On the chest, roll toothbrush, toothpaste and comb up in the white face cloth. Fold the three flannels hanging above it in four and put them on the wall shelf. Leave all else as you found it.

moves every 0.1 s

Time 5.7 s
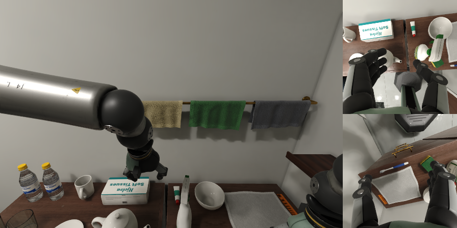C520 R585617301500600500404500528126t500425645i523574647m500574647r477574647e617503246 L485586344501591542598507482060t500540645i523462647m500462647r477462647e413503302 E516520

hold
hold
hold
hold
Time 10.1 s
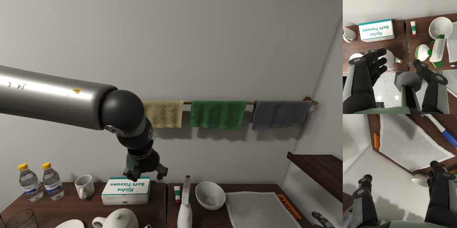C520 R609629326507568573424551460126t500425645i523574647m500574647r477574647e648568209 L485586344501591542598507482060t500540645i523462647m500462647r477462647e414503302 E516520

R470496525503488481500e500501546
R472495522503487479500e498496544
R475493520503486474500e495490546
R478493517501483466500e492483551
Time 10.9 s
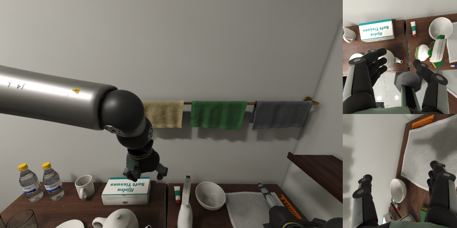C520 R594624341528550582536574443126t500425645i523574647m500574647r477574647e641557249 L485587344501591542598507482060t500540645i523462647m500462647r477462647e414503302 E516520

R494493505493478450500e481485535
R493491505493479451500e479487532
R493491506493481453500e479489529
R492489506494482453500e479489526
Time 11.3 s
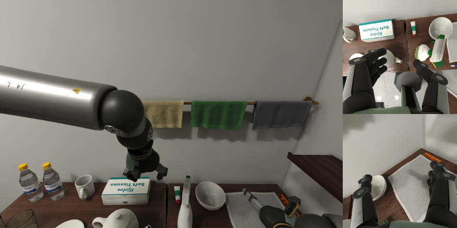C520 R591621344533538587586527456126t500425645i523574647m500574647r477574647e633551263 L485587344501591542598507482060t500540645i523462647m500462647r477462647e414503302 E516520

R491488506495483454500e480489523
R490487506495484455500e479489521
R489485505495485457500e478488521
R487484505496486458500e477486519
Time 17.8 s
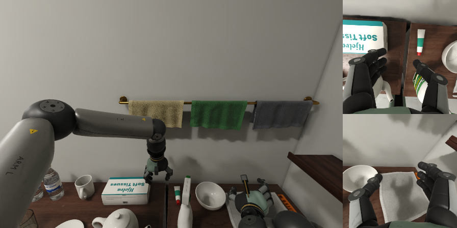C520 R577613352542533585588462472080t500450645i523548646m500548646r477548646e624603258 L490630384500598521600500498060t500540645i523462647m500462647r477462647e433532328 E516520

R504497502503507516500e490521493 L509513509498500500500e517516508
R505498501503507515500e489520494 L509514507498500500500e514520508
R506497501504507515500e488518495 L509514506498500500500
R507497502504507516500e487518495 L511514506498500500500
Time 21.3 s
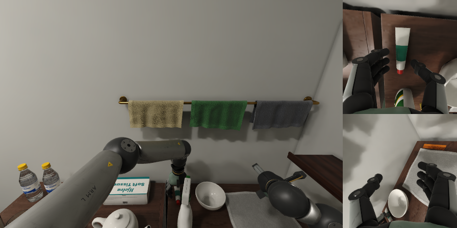C520 R596608358538552576550558435080t500450645i523548646m500548646r477548646e598632252 L512663391500600506600500499044t500532645i523469647m500469647r477469647e468560332 E516520

Re502499501 L499509498e506517499
L499508498i500498500m500498500r500498500
L499506498
L500506497
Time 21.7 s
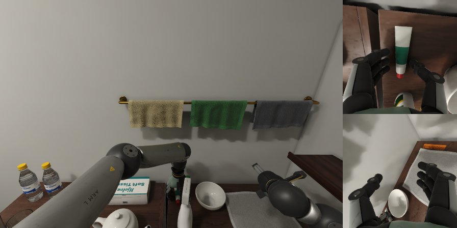C520 R596608358538552576550558435080t500450645i523548646m500548646r477548646e598632252 L512667390500600505600500500044t500531645i523469647m500469647r477469647e469565332 E516520

L499504498t500501500
hold
hold
hold
Lt500496500i500503500m500503500r500503501
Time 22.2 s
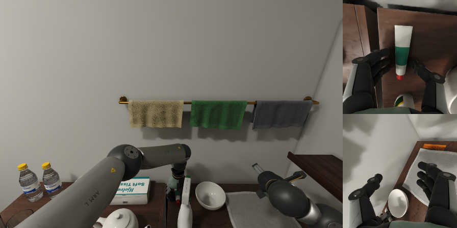C520 R596608358538552576550558435080t500450645i523548646m500548646r477548646e598632252 L512668390499600505600501500045t500532645i523469647m500469647r477470646e470565332 E516520

Lt500495500i500505500m500505500r500504500
Lt500495500
Lt500495500i500505500m500505500r500505500
Lt500495500i500505500m500505500
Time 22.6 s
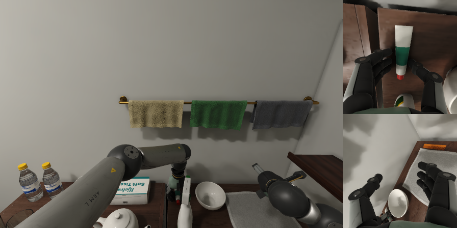C520 R596608358538552576550558435080t500450645i523548646m500548646r477548646e599632252 L512668390499600505600501500034t500527645i523475647m500475647r477472646e470565332 E516520

Lt500495500i500505500m500505500
Lt500495500i500505500m500505500r500505500
Lt500495500i500505500m500505500
Lt500495500i500505500m500505500r500505500
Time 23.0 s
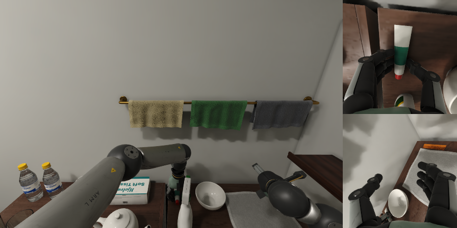C520 R596608358538552576550558435080t500450645i523548646m500548646r477548646e599632252 L512668390499600505600501500024t500522645i523480647m500480647r477475646e470565332 E516520

Lt500498500i500505500m500505500r500505500
Lt500500499i500500499m500500499
Li500499500m500499500r500504501
Lr500504501
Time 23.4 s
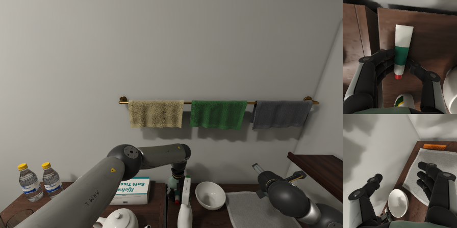C520 R596608358538552576550558435080t500450645i523548646m500548646r477548646e599632252 L512668390499600505600501500024t500522645i523481647m500480647r477479647e470565332 E516520

Lr500505500
Lt500501501r500506500
Lr500506500
Lr500506500
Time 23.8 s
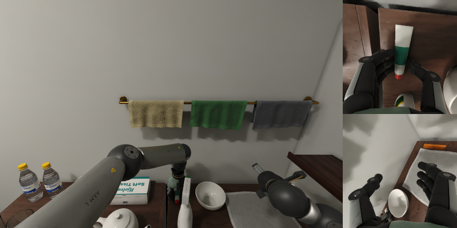C520 R596608358538552576550558435080t500450645i523548646m500548646r477548646e599632252 L512668391499600505600501500025t500523645i523480647m500480647r477482647e470565332 E516520

Lr500506500
Lt500498499i500501499m500501499r500502499
Lt500494498i500503499m500503499r500502499
Lt500493498i500503499m500504499r500503499
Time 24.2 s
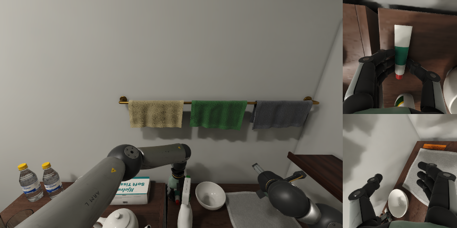C520 R596608358538552576550558435080t500450645i523548646m500548646r477548646e599632252 L512668390499600505600501500023t500522645i523481646m500481646r477483647e470565332 E516520

hold
Li500503499
hold
hold
hold
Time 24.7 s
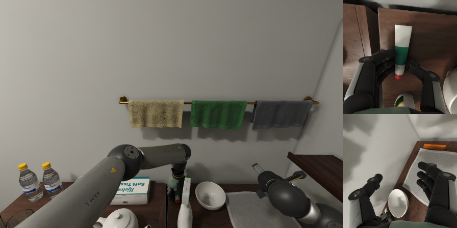C520 R596608358538552576550558435080t500450645i523548646m500548646r477548646e599632252 L512668390499600505600501500021t500521645i523482646m500482646r477483647e470565332 E516520

R498501500500501503500t500504500i500496500m500496500r500496500 L500499498
R498503500500503507500t500506500i500495500m500495500r500495500 L500496498
R497506499500505510500i500495500m500495500r500495500 L500492499
R495507498500506513500i500495500m500495500r500495500 L499488499
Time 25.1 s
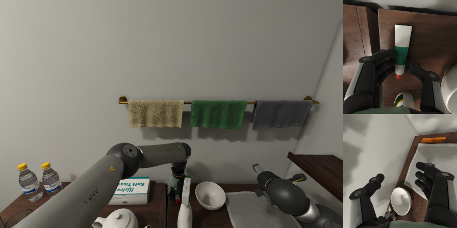C520 R595610358536557574539563433071t500455645i523543646m500543646r477543646e593634253 L512666390499600505600501500021t500521645i523482646m500482646r477483647e469564332 E516520

R495507498500506514500t500502500i500495500m500495500r500495500 L499486498
R495508498499507514500t500504500i500496500m500496500r500496500 L499486498
R495508499499507513500t500505500 L499487499
R495509499500507513500t500508500i500496500m500496500r500496500 L499487499
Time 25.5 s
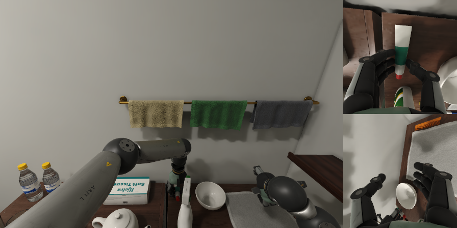C520 R593614358530565570518568429063t500458645i523539646m500539646r477539646e580637255 L512660390500600505600500500021t500521645i523482646m500482646r477483647e468560332 E516520

R495509499500508514500t500501500i500499500m500499500r500499500 L500487498500499500500
R495508498500509514500t500503500i500498500m500498500r500498500 L501486497
R495508498500509513500t500499500i500501500m500501500r500501500 L501486497501498500500
R495508498500508513500 L501487497501497499500
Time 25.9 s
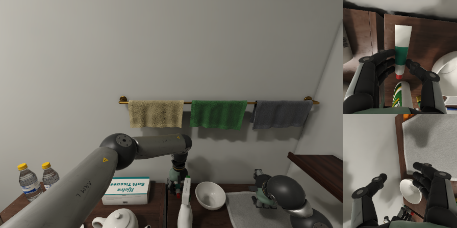C520 R591618358525570567497570428059t500461645i523537647m500537647r477537647e573638256 L513655390500600506600500502021t500521645i523482646m500482646r477483647e466557332 E516520

R495509498500508513500 L501487496502497499500
R494509498500509513500 L501487496502496500500
R494509498501509513500 L503488495502496500500
R495509498501509513500 L503488495502496499500
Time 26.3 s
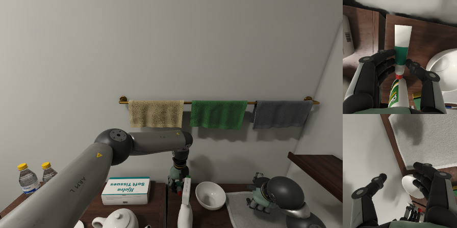C520 R588623357518574564470566431060t500460645i523538646m500538646r477538646e567639255 L514650388500600509600499508021t500521645i523482646m500482646r477483647e464553332 E516520

R494509498500510513500 L502488496502495499500
R493508498500510512500 L502488496502495500500
R494509498500510512500 L503491496502496500500
R494509497500510512500 L502494497501497500500
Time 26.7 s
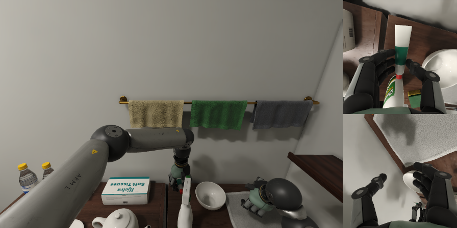C520 R586627357514577562451560437060t500460645i523538646m500538646r477538646e564640255 L515646388500599512599498514021t500521645i523482646m500482646r477483647e462550333 E516520

R494509497500510512500 L501496497
R494509498500510511500
R493509498500511511500
R493508497499511511500
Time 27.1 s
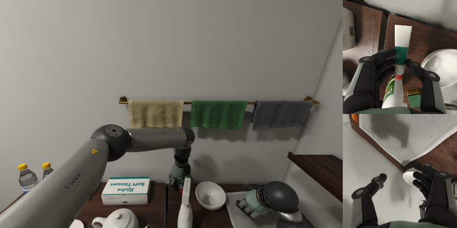C520 R583632356510580560429548448060t500460645i523538646m500538646r477538646e561641253 L515645387500599512599498515021t500521645i523482646m500482646r477483647e462550332 E516520

R494508496499511511500
R493509496498512511500
R493508496498512510500
R493508497498511510500
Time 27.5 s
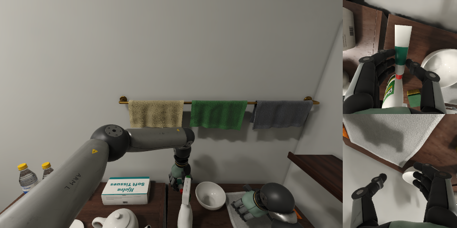C520 R580636355507583556414533461060t500460645i523538646m500538646r477538646e560641252 L515645387500599512599498515021t500521645i523482646m500482646r477483647e462550332 E516520

R493508496497511510500
R493508496497512510500
R493508496497512509500 Lt500496499m500503499r500504499
R493508496497512509500
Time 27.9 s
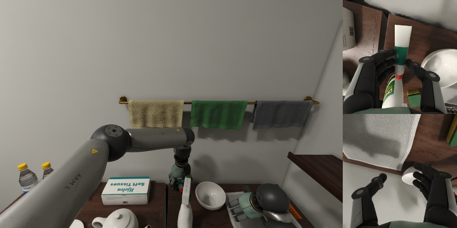C520 R577640353504586551405520474060t500460645i523538646m500538646r477538646e560641251 L515645387500599512599498515021t500521645i523482646m500482646r477483647e462550332 E516520

R494507496496512509500
R494507496496512509500
R494506497497509507500
R495504497498507505500
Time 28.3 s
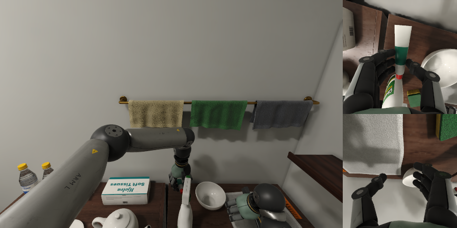C520 R574643352501589546401506491060t500460645i523538646m500538646r477538646e559641251 L515645387500599512599498515021t500521645i523482646m500482646r477484647e462550332 E516520

hold
hold
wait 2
E498502
E481518
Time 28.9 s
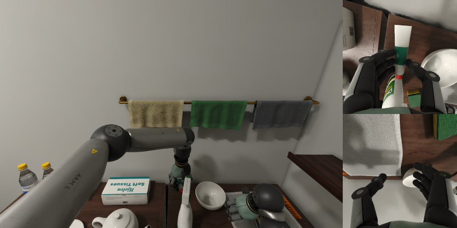C520 R573643352501589545400504493060t500460645i523538646m500538646r477538646e559641251 L515645387500599512599498516021t500521645i523482646m500482646r477484647e462550332 E516520

E453543
E426568
E415578
E427567
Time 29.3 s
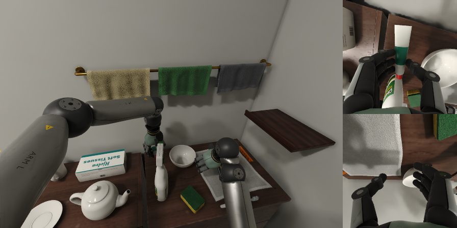C533 R540638367489589544405504468060t500460645i523538646m500538646r477538646e552636266 L474640386497599511592498540021t500521645i523482646m500482646r477484647e437545320 E501534

L500499499501500500500 E454542
hold
hold
hold
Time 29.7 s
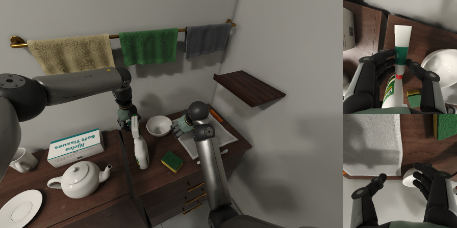C542 R518635372483589542412504454060t500460645i523538646m500538646r477538646e545633274 L450637381495599511584498554021t500521645i523482646m500482646r477484647e423542309 E492542

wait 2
L500499498
B501498500
B505490500
R501500499 B511478500
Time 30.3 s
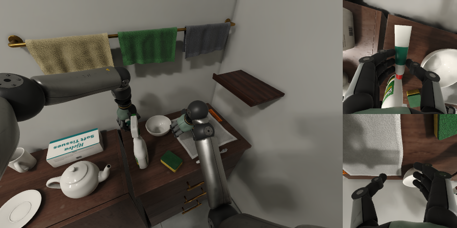C542 R518635372483589542412505453060t500460645i523538646m500538646r477538646e546633275 L450637381495599511584498554021t500521645i523482646m500482646r477484647e424542310 E492542

B517464500
B521454500
B524449499
B524450499
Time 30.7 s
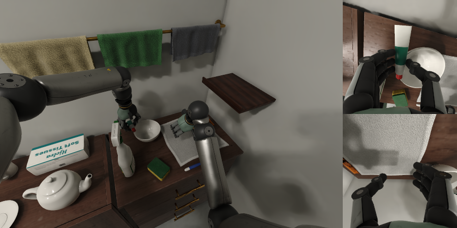C542 R518636372483589542412504454060t500460645i523538646m500538646r477538646e548633276 L450637381495599511584498554021t500521645i523482646m500482646r477484647e426542311 E492542

R498498497500500500500 B521455500
B517463500
B511475500
B505490500
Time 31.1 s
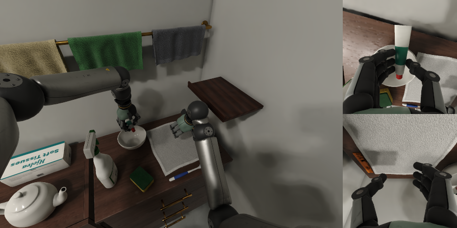C542 R517636371482589541412504453060t500460645i523538646m500538646r477538646e543633273 L449637380494599511584499554021t500521645i523482646m500482646r477484647e421541308 E492542

hold
hold
hold
hold
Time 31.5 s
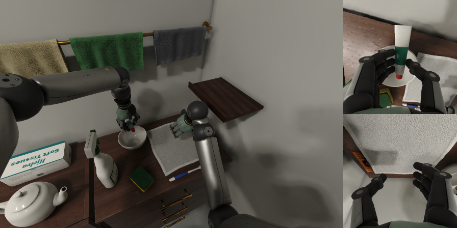C542 R517635372483589542412505453060t500460645i523538646m500538646r477538646e546633274 L450637381495599511584498554021t500521645i523482646m500482646r477484647e423542309 E492542

hold
hold
hold
hold
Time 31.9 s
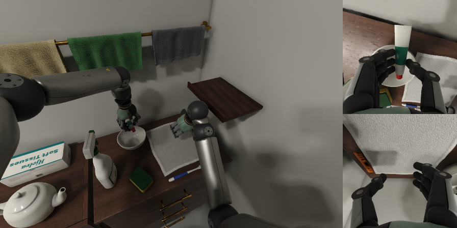C542 R517635372482589542412504454060t500460645i523538646m500538646r477538646e545633274 L450637381495599511584498554021t500521645i523482646m500482646r477484647e422542309 E492542

hold
hold
Rt500495501i500508501m500504501r500508501
Rt500485504i500523501m500516503r500523501
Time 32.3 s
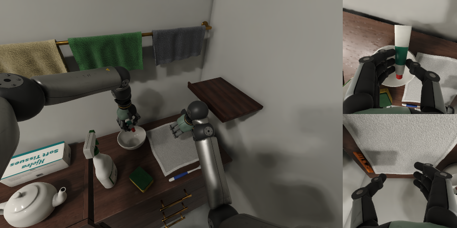C542 R517635372482589542412504454065t500458645i523542647m500540647r477542647e545633274 L450637381495599511584498554021t500521645i523482646m500482646r477484647e422542309 E492542

Rt500476503i500544494m500527502r500544494
Rt500473500i500552485m500530499r500552485
Rt500477497i500540482m500521497r500540482
Ri500521487r500521487
